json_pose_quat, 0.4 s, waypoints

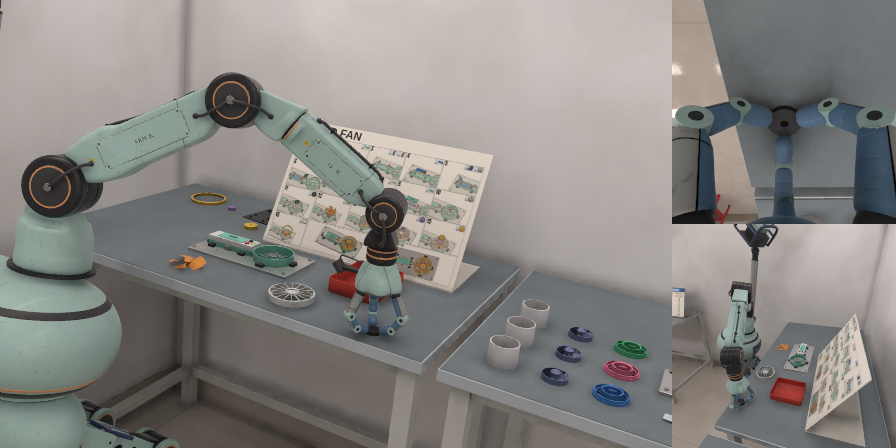R 223 -568 4, 0 0 -100, 86 -50 0, 26, tips 0 -21 132, 18 11 132, -18 10 132. Base. Camera -1003 -1111 646, 84 44 -30, 49 -87 9
{"arm": {"position": [0.223, -0.568, 0.004], "rotation": [0.000, 0.867, 0.498, 0.000], "gripper": 0.026, "thumb": [0.000, -0.021, 0.132], "index": [0.018, 0.011, 0.132], "middle": [-0.018, 0.010, 0.132]}, "base": [0.000, 0.000, 0.000]}

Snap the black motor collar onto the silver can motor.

{"arm": {"position": [0.223, -0.568, 0.014], "rotation": [-0.004, 0.866, 0.500, 0.002], "gripper": 0.011, "thumb": [0.000, -0.018, 0.131], "index": [0.016, 0.009, 0.131], "middle": [-0.016, 0.009, 0.131]}, "base": [0.001, 0.000, 0.000]}
